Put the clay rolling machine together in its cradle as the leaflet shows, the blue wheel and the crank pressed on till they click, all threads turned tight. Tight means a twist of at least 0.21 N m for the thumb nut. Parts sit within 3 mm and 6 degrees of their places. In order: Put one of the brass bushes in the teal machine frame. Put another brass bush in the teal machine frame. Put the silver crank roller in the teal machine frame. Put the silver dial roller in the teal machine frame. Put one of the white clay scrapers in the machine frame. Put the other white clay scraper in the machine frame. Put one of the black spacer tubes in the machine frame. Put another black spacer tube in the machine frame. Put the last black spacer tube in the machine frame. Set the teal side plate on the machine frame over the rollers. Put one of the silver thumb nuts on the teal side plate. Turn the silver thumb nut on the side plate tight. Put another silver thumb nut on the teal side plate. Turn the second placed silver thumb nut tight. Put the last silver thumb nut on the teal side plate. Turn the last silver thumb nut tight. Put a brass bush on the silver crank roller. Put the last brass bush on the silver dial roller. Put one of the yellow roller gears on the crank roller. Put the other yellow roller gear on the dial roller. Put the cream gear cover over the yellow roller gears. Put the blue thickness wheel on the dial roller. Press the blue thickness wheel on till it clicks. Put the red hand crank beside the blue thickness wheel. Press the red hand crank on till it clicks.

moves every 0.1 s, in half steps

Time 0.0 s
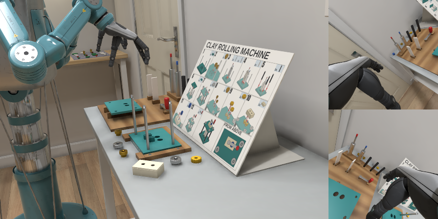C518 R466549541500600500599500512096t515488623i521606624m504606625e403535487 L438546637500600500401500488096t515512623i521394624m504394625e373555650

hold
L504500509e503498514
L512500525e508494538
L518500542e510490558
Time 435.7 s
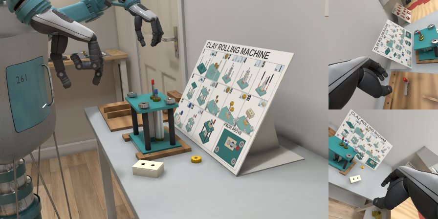C518 R456536413500600500600500508024t515519625i515574625m506543574e386530372 L483536562500600500410500543025t515473625i524433625m507433625e422505631

R504538499e503532497 L504538499e517562500
R504550500501500502500e502540495 L503552501e515572501
R502554499e495540493 L501554502e511570502
R497544499e497536493 L500544500500500500500e511562500
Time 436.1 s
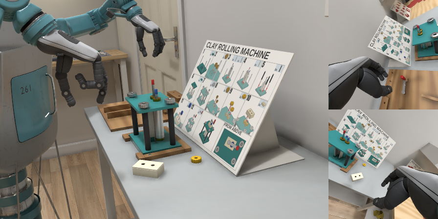C518 R457546413499600500600501508024t515519625i515574625m506543574e386537371 L484547562500600500410500543025t515473625i524433625m507433625e425519632

R498538501e499534492 L499538498e513558499
R500532500e503532492 L498532501e513556499
R498518501499500498500e504524494 L496518501e512548498
R496502500e501510497 Le508526499
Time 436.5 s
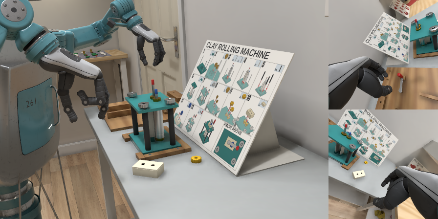C518 R456553413500600500600500508024t515519625i515574625m506543574e387544370 L483553562500600500410499543025t515473625i524433625m507433625e427531631

hold
hold
hold
hold
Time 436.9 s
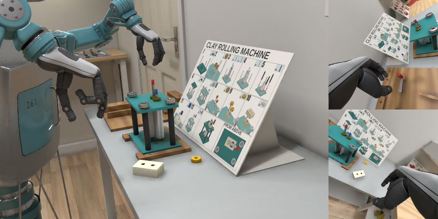C518 R456553413500600500600500508024t515519625i515574625m506543574e386544370 L483553562500600500410500543025t515473625i524433625m507433625e428532631

Rt500499500i500502501m500500501 L500500500
Rt500492501i501509502m499501512
Rt500481501i501520501m499513534
Rt500474499i504522499m499544546
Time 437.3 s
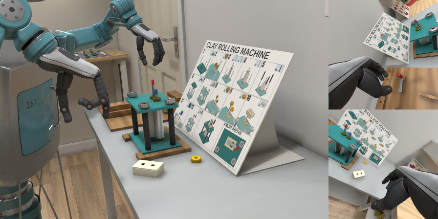C518 R456553413500600500600500508048t515506626i517590627m505549600e386544370 L483553562500600500410499543025t515473625i524433625m507433625e428532631

Rt500477498i506518498m501557536
Ri505512497m501542515
Ri504506498m501525501
hold
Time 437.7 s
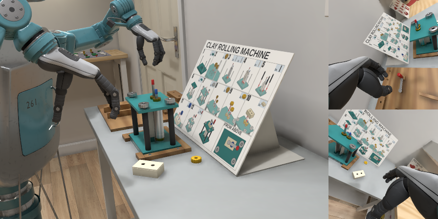C518 R456553413500600500600500508096t515489623i523605624m506603625e387544370 L483553562500600500410500543025t515473625i524433625m507433625e428532631

hold
hold
hold
R512506508500492500500t500506501i500494501m500497500
R525510516500484500500t500512501i500487501m500491500
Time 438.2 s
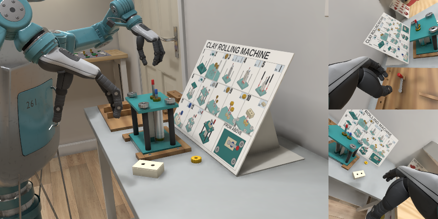C518 R457553414500600500600500510096t515490624i523604624m506606625e388545370 L483553562500600500410500543025t515473625i524433625m507433625e428532631

R539514524500476500500t500515501i500485501m500487501
R548516531500472500500t500512500i500486500m500487500
R554520535500466500500t500512500i500487500m500488500
R557522536500464500500t500512500i500487500m501488500
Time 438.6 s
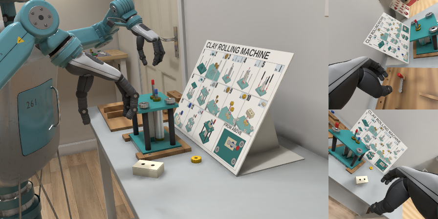C518 R467557420500600500595500530065t515507624i523585625m506590625e399551374 L483553562500600500410500543025t515473625i524433625m507433625e428532631

R557522536499464498500t500513500i500488500m501488500
R557522538499464498500t500511500i500495500m500488500
R557522538500464500500t500502500i500496500m500495500
R557522538500464500500t500502500m500495500
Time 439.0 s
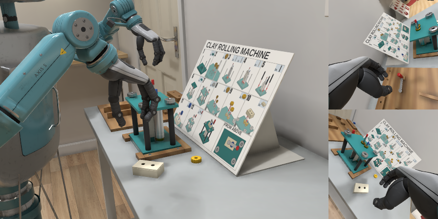C518 R479562428499600500583501555041t515519625i523574625m506576625e412555381 L483553562500600500410500543025t515473625i524433625m507433625e428532631

R559522535501464497500t501503500m500498500
R559522535501464497500t502518496i500492499m500491498
R557522538499464498500t500503500i500499500m500499500
R557522538500464500500t499497500m500500501
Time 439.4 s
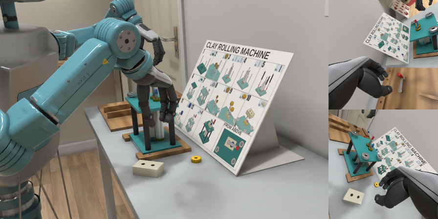C518 R490566435500600501568500574026t516528623i523569625m507570624e424556391 L483553562500600500410500543025t515473625i524433625m507433625e428532631

R557522536500464500500m500502501
R557522536499464498500i500502500
R557522536499464498500
R553522533499464498500
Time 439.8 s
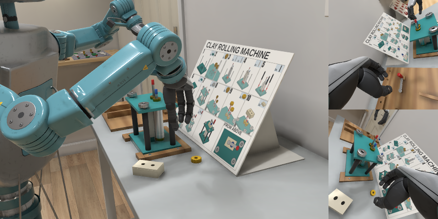C518 R504571444499600501542500591035t515522624i523572625m507572625e436553403 L483553562500600500410500543025t515473625i524433625m507433625e428532631

R542520527499464498500
R533524519499466498500
R531544518499480498500
R528562517
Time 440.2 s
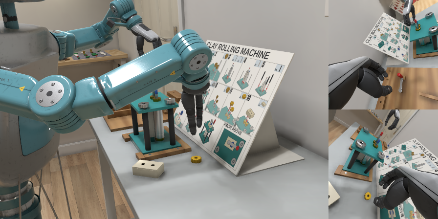C518 R512576449500600500521500598035t515522624i523572625m507572625e444548415 L483553562500600500410500543025t515473625i524433625m507433625e428532631

R517562511500500500500
R508546503
R502524499
hold
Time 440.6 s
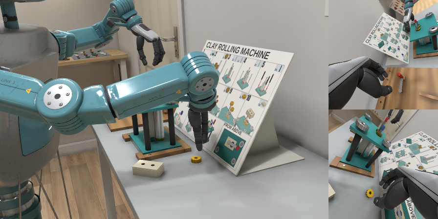C518 R515588451500600500520500598035t515522624i523572625m507572625e445550419 L483553562500600500410500543025t515473625i524433625m507433625e428532631

hold
hold
hold
R492514501
R485528499
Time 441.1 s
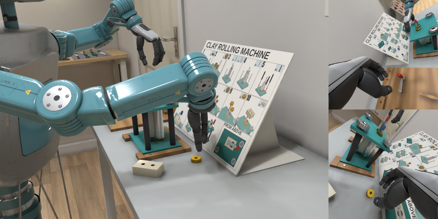C518 R514589451500600500520500598035t515522624i523572625m507572625e444552418 L483553562500600500410500543025t515473625i524433625m507433625e428532631

R485534499
R487532501
R492530501
R496526500
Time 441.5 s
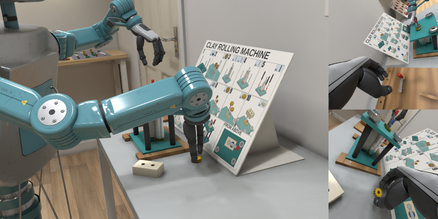C518 R511596451500600500520500598035t515522624i523572625m507572625e441557416 L483553562500600500410500543025t515473625i524433625m507433625e428532631

hold
R500506500
hold
hold
Rt500502500i500498500m500497500
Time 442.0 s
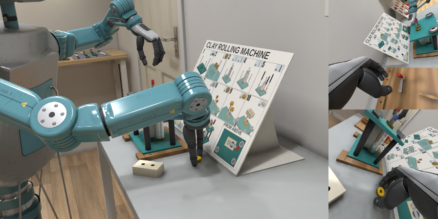C518 R511598451500600500520500598035t515522624i523572625m507572625e441558416 L483553562500600500410500543025t515473625i524433625m507433625e428532631

Rt500504500i500496500m500495500
Rm500495500
Rt500504500i500496500m500495500
Ri500496500m500495500
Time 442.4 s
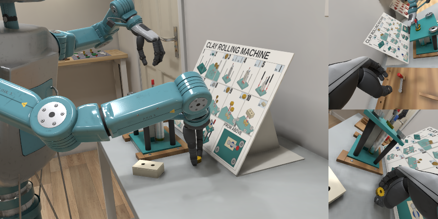C518 R511598451500600500520500598027t515525624i523568625m507566625e441558416 L483553562500600500410500543025t515473625i524433625m507433625e428532631

R500500500t500503500i500496500m500495500
Rt500503500i500496500m500495500
Rt500504500i500496500m500495500
Rt500499500i500496500m500500499
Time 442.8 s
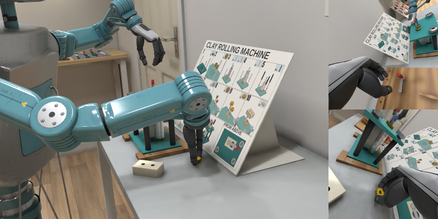C518 R511597451500600500520500598020t515527624i523562625m507562626e441558416 L483553562500600500410500543025t515473625i524433625m507433625e428532631

Ri500496500m500501499
Ri500496500
Rt500505500i500500499m500498500
Rt501511498i500498499m500495499
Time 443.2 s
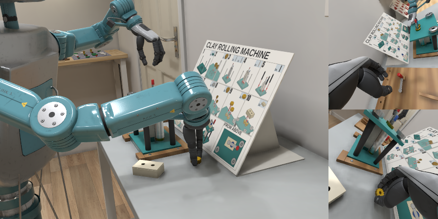C518 R511598451500600500520500598020t515526624i524560625m507562625e441558416 L483553562500600500410500543025t515473625i524433625m507433625e428532631

hold
R500498500t501510497i499496499m499495498
R500480500t501510498m499494498
R500458500t501510497i499494498m499493497
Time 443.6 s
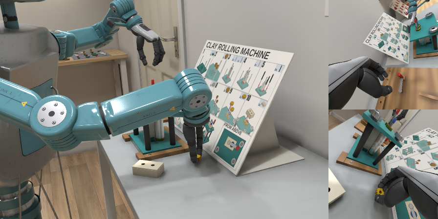C518 R511595451500600500520500598017t516529624i524561625m506562625e441558416 L483553562500600500410499543025t515473625i524433625m507433625e428532631

R500432500
R499414503t500510498m500494498
R495402508
R491400516e511452496
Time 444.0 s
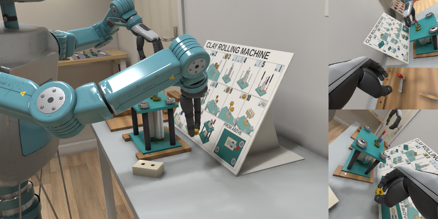C518 R511576452500600500521499598017t516528624i524560625m506561625e443551415 L483553562500600500410500543025t515473625i524433625m507433625e428532631

R483408528498506501500
R477418535498514501500
R477438535500524500500t500512497i499495499
R477456535502532499500t500514496i499494498m500493497
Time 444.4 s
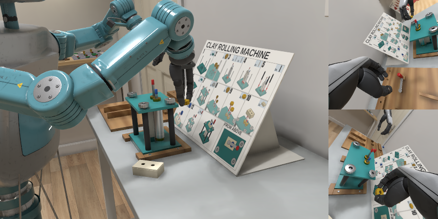C518 R506560459500600499533501594017t516528624i524560625m506561625e443545413 L483553562500600500410500543025t515473625i524433625m507433625e428532631

R476468537503536501500t500515496
R473470542501536502500t500516496i499493498m500492497
R471472548501536502500
R468472551502536499500
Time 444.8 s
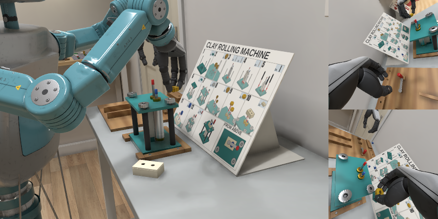C518 R500553468500600500557500582017t515529625i524560625m507561626e443546412 L483553562500600500410499543025t515473625i524433625m507433625e428532631

R464474552502536499500
R463474555501536502500
R464474557501536502500
R467476553500536500500
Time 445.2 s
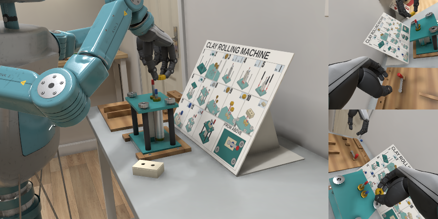C518 R492548480500600500577500563017t515529625i524560625m507561626e444544415 L483553562500600500410499543025t515473625i524433625m507433625e428532631

R470478546500534500500
R475484540501530502500e512468519
R481500529501520502500e505474507
R489512517e499490498
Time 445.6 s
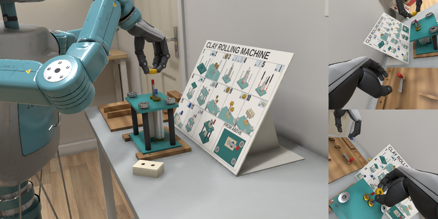C518 R487546488500600500588501548017t515529625i524560625m507561626e447539419 L483553562500600500410500543025t515473625i524433625m507433625e428532631

R494512507t500513496i498494498
R498504501500500500500t500510497i499495498m499494497
hold
Ri499496499
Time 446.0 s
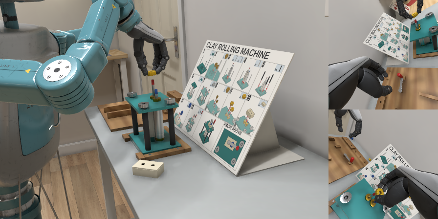C518 R487547488500600500588500548017t515528624i524560625m506561625e447539419 L483553562500600500410500543025t515473625i524433625m507433625e428532631

Rt500512497
hold
hold
R501504502
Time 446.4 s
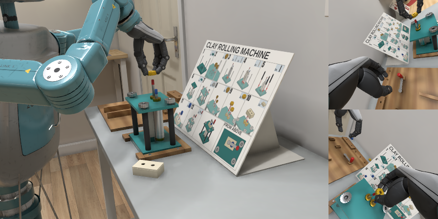C518 R487547488500600500588500548017t515528624i524560625m506561625e447539419 L483553562500600500410500543025t515473625i524433625m507433625e428532631

R501508502
R501510504
R501510504
R501510502
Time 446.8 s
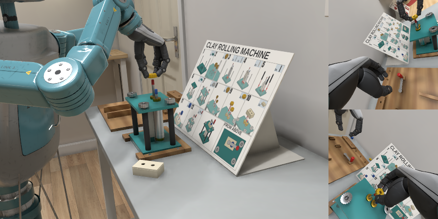C518 R487549489500600500588500548017t515528624i524560625m506561625e447540419 L483553562500600500410500543025t515473625i524433625m507433625e428532631

R500510500
R500508500
R501506502
R500506500
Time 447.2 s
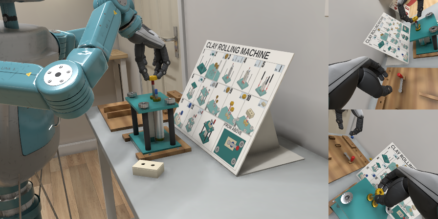C518 R487551489500600500588500548017t515528624i524560625m506561625e446541419 L483553562500600500410500543025t515473625i524433625m507433625e428532631

R500506500
R500508500
R500510500
R500510500
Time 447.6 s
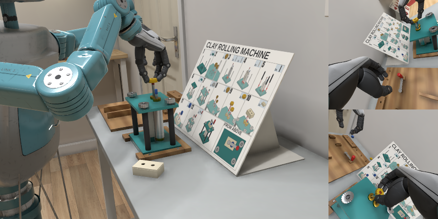C518 R487553489500600500588500548017t515528624i524560625m506561625e446542419 L483553562500600500410500543025t515473625i524433625m507433625e428532631

R500510500
R500512500
R500512500
R500512500
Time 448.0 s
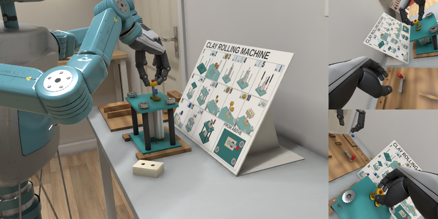C518 R487555489500600500588500548017t515528624i524560625m506561625e446544418 L483553562500600500410500543025t515473625i524433625m507433625e428532631

R500512500
R500512500
R500510500
R500510500
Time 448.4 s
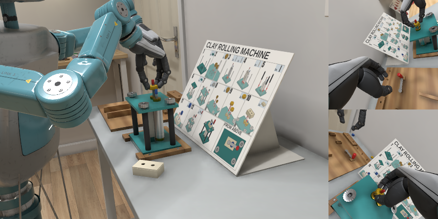C518 R487558489500600500588500548017t515528624i524560625m506561625e445546418 L483553562500600500410500543025t515473625i524433625m507433625e428532631

R500512500
R500512500
R500512500
R500512500
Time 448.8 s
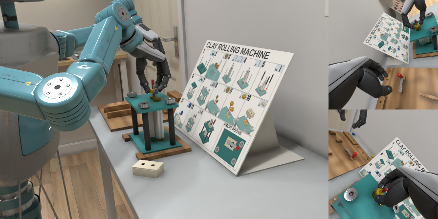C518 R487560489500600500588500548017t515528624i524560625m506561625e445547417 L483553562500600500410500543025t515473625i524433625m507433625e428532631

R500512500
R500510500
R500508500
R500508500
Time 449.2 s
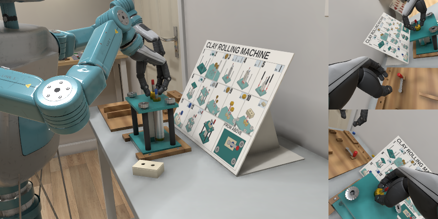C518 R487562489500600500588500548017t515528624i524560625m506561625e444549417 L483553562500600500410500543025t515473625i524433625m507433625e428532631

hold
hold
Rt499510497m500495498 L519508499499504498500t500501500i500499500m500499500
Rt500504499i500498499m500498499 L540514498499510498500t500505500i500495500m500495500
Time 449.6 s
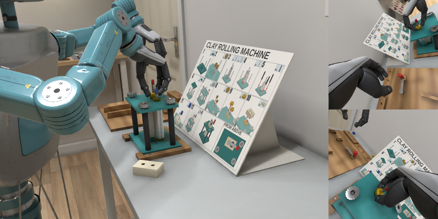C518 R487562489500600500588500548017t515528624i524560625m506561625e444549417 L486554561500600500411500545026t515474625i524432625m507432625e428532631

Rt500499500i500501500m500501500 L561522496500514500500
L576528497500516500500
Rt500499500i500502500m500502500 L587532497500520500500
R500498500t500498500i500503500m500502500 L592534494500522500500t500501500
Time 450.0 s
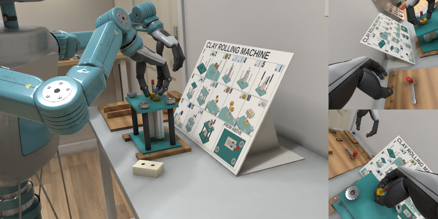C518 R487563489500600500588500548021t515526624i524562625m506563625e444549417 L500559561500600500416500555035t515478625i524428625m507428625e437536626

R500480500t500496500i500504500m500504500 L594534494499522498500
R502458499i500504500 L595536496501522497500
R499436496t501500500i500504500m500503500 L595534496501522497500
R493426488500502500500t500502500m500502500 L595534496499522498500
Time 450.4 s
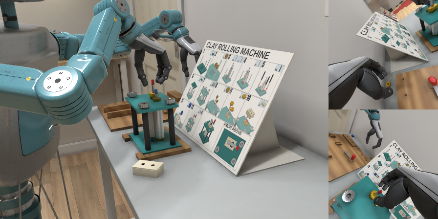C518 R487554489500600500588500548028t515523624i524567625m506567625e446544418 L521567560500600500427500568035t515479625i524428625m507428625e449542616

R481442456500508500500t500502500e495462470 L590538495499522498500
R468466422500514500500e475468428 L580544495501522497500
R461480406500516500500e460476413 L558554495501514497500
R461484404500516500500e448472411 L537562496
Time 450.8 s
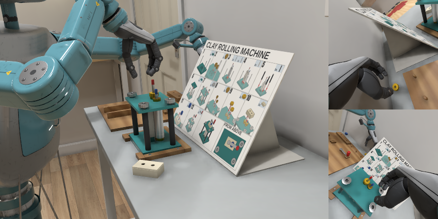C518 R481545474500600500592500540028t515525624i524568625m506568625e441537406 L537577558500600500438500578035t515479625i524428625m507428625e460545603

R460486406500514500500e442476415 L518556502
R460486406501514502500 L506542500
R459486404499516503500 L502522499
R461486406498516501500e427482432 L500506500
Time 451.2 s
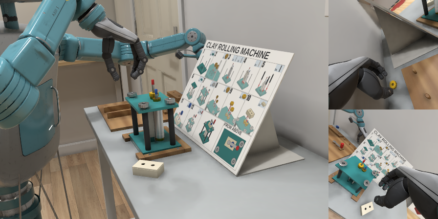C518 R471542451500600500596500528027t515525624i524568625m506568625e428534389 L540586559500600500438500578035t515479625i524428625m507428625e460549601

R461484406498516501500e418478433
R459484404501516502500e415488441
R460486406501514502500
R462486407498514501500
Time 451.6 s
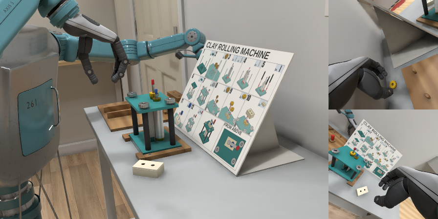C518 R462539431500600500599500517027t515525624i524568625m506568625e409531376 L540586559501600500438500578035t515479625i524428625m507428625e460549601

R465486415498514501500
R469488424500512500500
R475492441500510500500
R482494458499508503500
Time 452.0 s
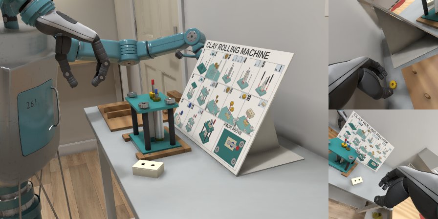C518 R456536416500600500600500508027t515525624i524568625m506568625e393531370 L540586559501600500438501578035t515479625i524428625m507428625e460549601

R491496478
hold
R500500500500500500500
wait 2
L503518497500502500500
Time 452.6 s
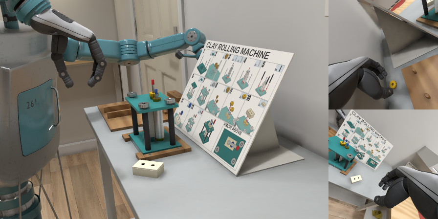C518 R455536414500600500600500508027t515525624i524568625m506568625e391531370 L540586559501600500438500578035t515479625i524428625m507428625e460549601

L507536495
L509542495
L507538495
L503534497e500506496
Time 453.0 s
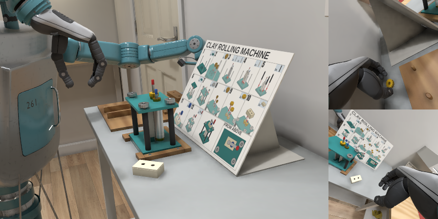C518 R455536414500600500600500508027t515525624i524568625m506568625e391531370 L541594558500600500438500579035t515479625i524428625m507428625e460552599

L502528499
L500514500
hold
hold
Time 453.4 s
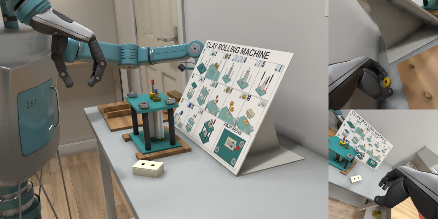C518 R455536414500600500600500508027t515525624i524568625m506568625e391531370 L541597557501600500438501579036t515479625i524428625m507428625e460552598

Lt500496500i500503500m500503500
Lt500494500i500505500m500505500
Li500505500m500505500
L500504500t500494500i500505500m500505500
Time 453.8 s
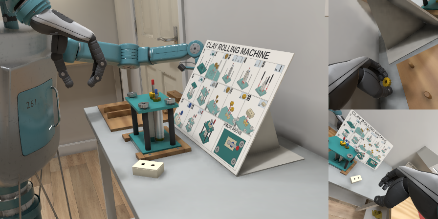C518 R455536414500600500600500508027t515525624i524568625m506568625e391531370 L541597557500600500438500579028t515475625i524432625m507432625e460552598

Lt500494500i500505500m500505500
Lt500494500i500505500m500505500
Lt500493499i500505500m500505500
Lt500497499i500505500m500505500
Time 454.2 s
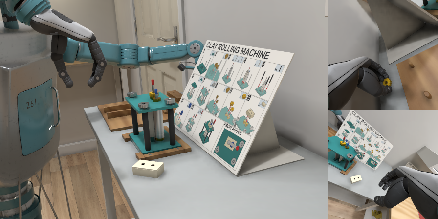C518 R455536414500600500600500508027t515525624i524568625m506568625e391531370 L541597558500600500438500579019t515473625i524438626m507438626e460552598

Lt501493498i500502499m500502499
Lt501487497i499504499m500504498
Lt502481495i499505498m499506497
Lt502481495i499507498m499507497
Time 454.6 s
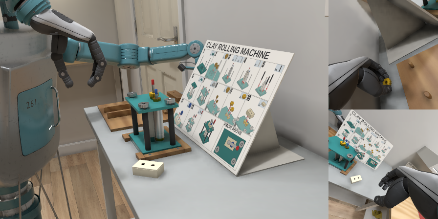C518 R455536414500600500600500508027t515525624i524568625m506568625e391531370 L541597558501600500438500579017t515471625i524439626m506438625e460552598

L500500500i499508497m499508497
L502482499t501482495
L502458499i498508497
L500430500
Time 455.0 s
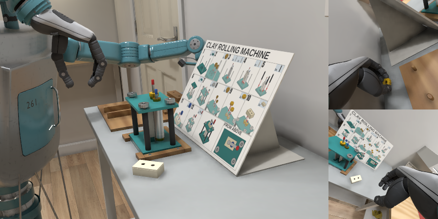C518 R455536414500600500600500508027t515525624i524568625m506568625e391531370 L541591557500600500438500579016t515470625i524439625m506438626e461551599

R500500500 L499412498
L500400500
L500394500
L500392500
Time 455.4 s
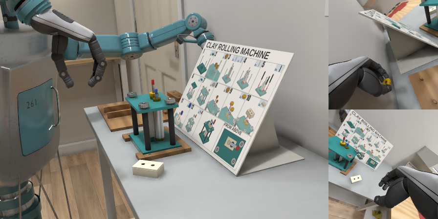C518 R455536414500600500600500508027t515525624i524568625m506568625e391531370 L541569557501600500438501579016t515470625i524439625m506438626e463542599

L500392500
L499392498
L499394496e514436475
L491396487e508434477
